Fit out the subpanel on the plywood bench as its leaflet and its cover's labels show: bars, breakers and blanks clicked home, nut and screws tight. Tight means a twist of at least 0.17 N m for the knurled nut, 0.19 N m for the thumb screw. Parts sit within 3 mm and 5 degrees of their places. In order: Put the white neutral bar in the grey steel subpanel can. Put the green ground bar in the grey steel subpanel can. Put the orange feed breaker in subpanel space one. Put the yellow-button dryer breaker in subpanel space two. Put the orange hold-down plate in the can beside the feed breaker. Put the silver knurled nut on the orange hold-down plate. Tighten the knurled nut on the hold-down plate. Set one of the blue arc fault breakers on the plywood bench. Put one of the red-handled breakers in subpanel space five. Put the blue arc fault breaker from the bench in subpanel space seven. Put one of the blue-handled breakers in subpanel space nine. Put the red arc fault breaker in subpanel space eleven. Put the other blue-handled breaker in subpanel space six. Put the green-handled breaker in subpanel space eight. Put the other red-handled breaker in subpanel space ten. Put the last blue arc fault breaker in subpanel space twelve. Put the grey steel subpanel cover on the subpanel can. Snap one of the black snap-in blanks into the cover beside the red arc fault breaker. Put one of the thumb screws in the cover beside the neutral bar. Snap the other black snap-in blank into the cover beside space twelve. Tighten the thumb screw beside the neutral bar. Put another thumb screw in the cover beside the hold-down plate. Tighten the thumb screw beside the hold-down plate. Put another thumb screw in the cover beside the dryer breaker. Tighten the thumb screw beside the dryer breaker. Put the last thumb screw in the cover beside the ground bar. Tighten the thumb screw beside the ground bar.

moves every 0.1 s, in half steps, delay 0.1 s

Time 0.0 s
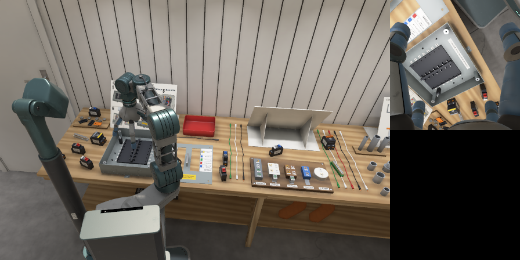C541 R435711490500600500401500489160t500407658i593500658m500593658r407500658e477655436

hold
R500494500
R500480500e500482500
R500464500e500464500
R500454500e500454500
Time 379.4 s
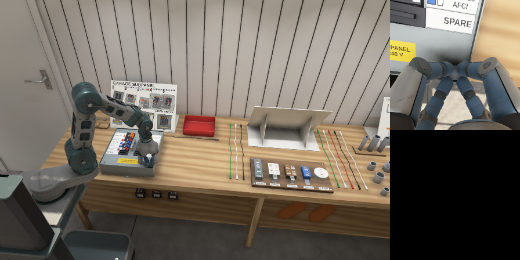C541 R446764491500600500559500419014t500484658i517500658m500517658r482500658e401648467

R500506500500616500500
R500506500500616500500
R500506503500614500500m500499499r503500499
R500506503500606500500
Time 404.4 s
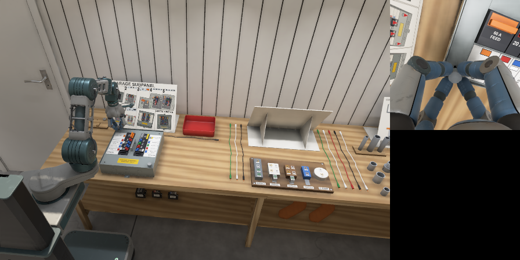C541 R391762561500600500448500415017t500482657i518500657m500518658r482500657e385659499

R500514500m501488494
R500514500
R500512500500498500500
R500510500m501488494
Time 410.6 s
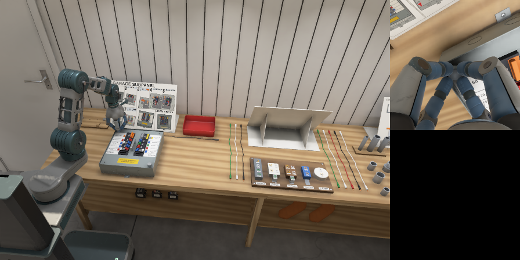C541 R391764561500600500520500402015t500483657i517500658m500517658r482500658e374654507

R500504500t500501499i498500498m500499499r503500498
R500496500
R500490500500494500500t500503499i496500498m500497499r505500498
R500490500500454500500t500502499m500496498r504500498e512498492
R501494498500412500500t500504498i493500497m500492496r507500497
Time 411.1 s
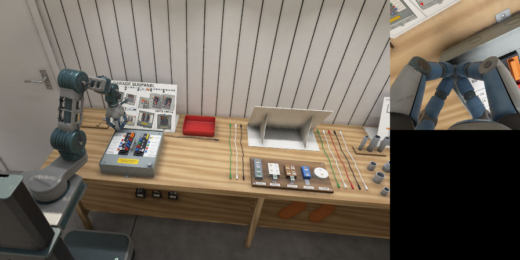C541 R391762561500600500533500406011t500485657i514500656m500516657r486500656e374654506

R503500500500392500500t500499501i502500502m500501501r498500502
R499500502500388500500i503500502r497500502
R499500502500388500500m500503502
R501500498500388500500
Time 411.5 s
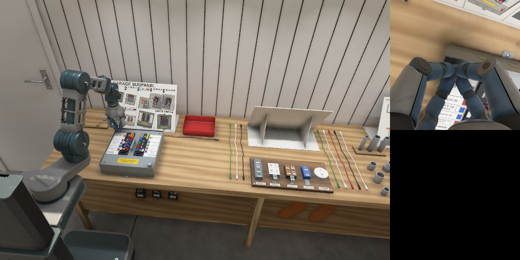C541 R391762561500600500591500459012t500484657i515500657m500516657r485500657e377654505

R501500498500388500500
R500500500500388500500
R500500500499388502500
R500500500499388502500
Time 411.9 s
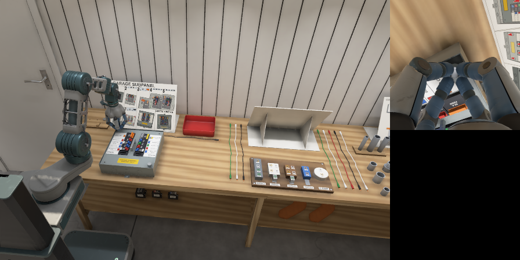C541 R391762561500600500591500540012t500484657i516500657m500516657r484500657e379655504

R500500500500388500500
R500500500500388500500e512506492
R500500500500388500500
R500500500500388500500
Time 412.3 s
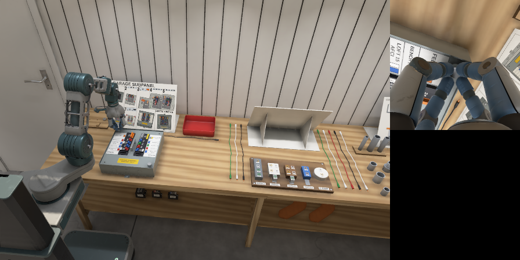C541 R391762561500600500532500595012t500484657i516500657m500516657r484500657e381656503

R500500500500388500500
R500500500500388500500
R500500500500388500500
R500500500500388500500
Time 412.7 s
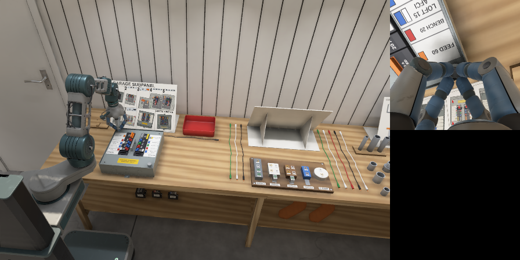C541 R391762561500600500451500587012t500484657i516500657m500516657r484500657e382657502

R500500500500388500500
R500500500500388500500
R500500500500388500500
R500500500500388500500
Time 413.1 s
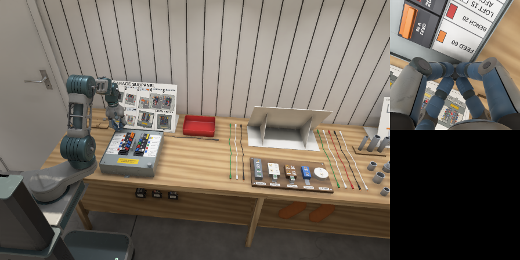C541 R391762561500600500403500522012t500484657i516500657m500516657r484500657e383658501

R500500500500388500500e509510492
R500500500500388500500
R501500498500388500500
R499500502502394501500
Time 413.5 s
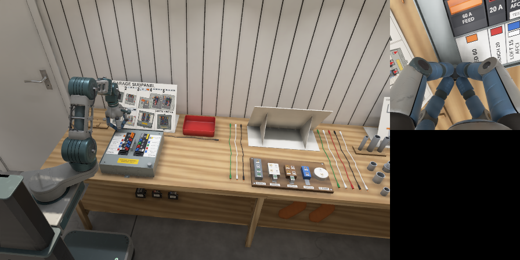C541 R391762561500600500418500443012t500484657i516500657m500516657r484500657e385659500

R499508502500434500500
R500514500500484500500
R500512500500542500500
R500508500500588500500
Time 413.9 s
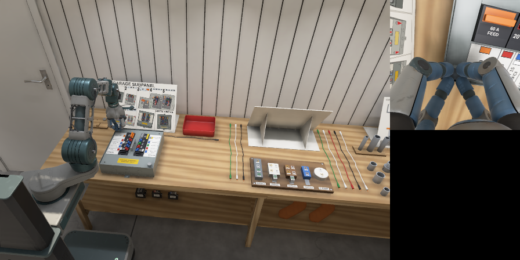C541 R391763561500600500429500430012t500484657i516500657m500515657r485500657e385660500

R500508500500610500500
R500508500500616500500t500499500r498500501
R500508500500616500500m500501501
R500508500497616500500
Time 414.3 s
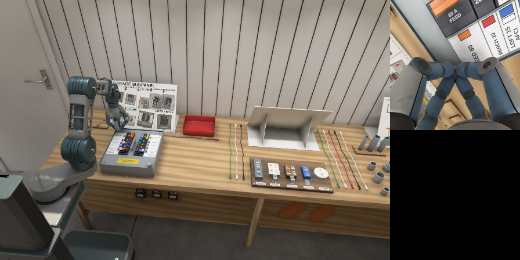C541 R391763561500600501400500504013t500484657i516500657m500516657r485500657e384658501

R500508500497614500500
R500508500500614500500r498500501e499500504
R500508500500616500500m500501500
R501508498500616500500
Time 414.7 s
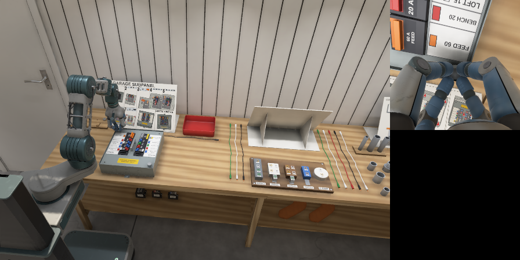C541 R391764561500600501436500577014t500483657i517500658m500517658r484500658e383658502

R500508500499614502500
R500506500499614502500t500501500
R500506500499616502500
R500506500498616499500
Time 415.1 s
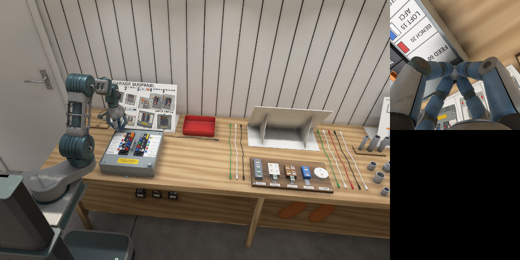C541 R391764561500600500514500599015t500483658i517500658m500517658r483500658e382656503

R500506500498614499500
R500506500500614500500r501500500
R501506498500616500500m500499500
R501506498500616500500e496502505
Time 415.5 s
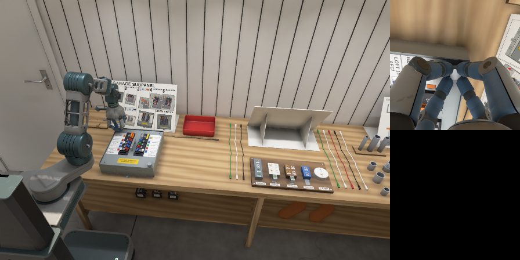C541 R391764561500600500582500557015t500483658i517500658m500517658r483500658e379655504

R500506500500614500500
R501506498500614500500t500501500i499500500r502500499
R500506500499616502500
R500506500499616502500
